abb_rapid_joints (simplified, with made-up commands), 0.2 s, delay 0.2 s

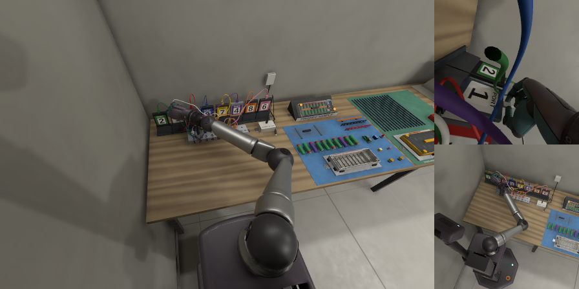R joints 34 111 96 80 -45 4 -142, 757 222 165, 97 21 -15, -18 96 20, 0, tips 12 37 104, 19 56 109, 7 45 63, -10 43 56, -22 41 51. Torso joints 687. Base. Camera 15 139 766, 60 -12 -79, -19 -98 0
MoveAbsJ [33.8,110.8,95.6,80.1,-45.0,3.8,-141.6], v10, fine, tool0;
g_MoveTo 0.0;
Set_thumb [12.3,37.3,104.3];
Set_index [18.9,56.2,108.8];
Set_middle [6.7,44.9,62.9];
Set_ring [-10.0,43.0,56.5];
Set_little [-21.9,41.5,51.2];
Set_torso [687.3];
Set_base [0.0,0.0,0.0];

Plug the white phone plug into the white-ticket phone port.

MoveAbsJ [34.1,107.7,93.1,80.7,-43.1,2.6,-138.9], v80, fine, tool0;
g_MoveTo 15.0;
Set_thumb [18.7,24.8,107.3];
Set_index [17.2,67.0,107.7];
Set_middle [5.7,43.3,74.8];
Set_ring [-10.0,41.4,61.5];
Set_little [-20.8,39.4,57.4];
Set_base [0.0,-0.1,0.0];
